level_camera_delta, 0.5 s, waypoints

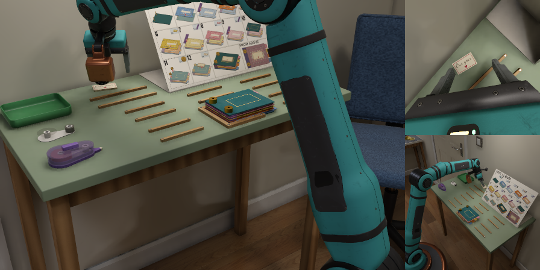R -268 469 1329, 0 92 40, 100 0 0, 86. Camera 1340, 0 46 89, 100 0 0

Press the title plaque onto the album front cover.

R475524514504463501500
